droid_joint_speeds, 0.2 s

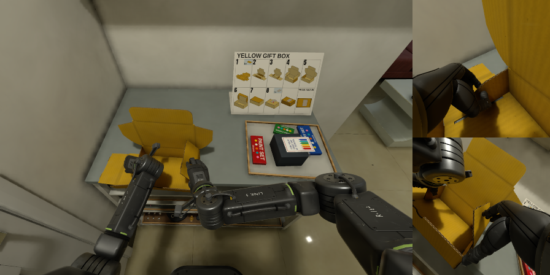R joints 48 22 -100 111 -18 -75 100, 425 55 871, 36 22 -91, 90 17 40, 81, tips 13 -10 103, 16 88 105, 4 90 105, -10 90 102, -24 87 86. L joints 7 8 -14 88 -37 -74 109, 530 275 797, 47 1 -88, -15 -98 -9, 0, tips 18 -31 90, 16 -42 91, 6 -38 53, -9 -36 47, -18 -35 42. Torso joints 791. Base. Camera 127 0 1456, 63 0 -78, 0 -100 0

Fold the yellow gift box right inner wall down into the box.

[-0.39, -0.10, 0.05, -0.45, -0.94, 0.30, 0.11, 0.00, 0.000, 0.000, 0.000, 0.005, 0.002, 0.000, 0.000, 0.000, 0.000, 0.000, 0.000, 0.000, 0.000, 0.000, 0.000, 0.00, 0.00, 0.00, -0.03, 0.00, 0.02, 0.02, 1.00, 0.000, 0.000, 0.000, 0.000, 0.000, 0.000, 0.000, 0.000, 0.000, 0.000, 0.000, 0.000, 0.000, 0.000, 0.000, 0.001, 0.000, 0.000, 0.00]
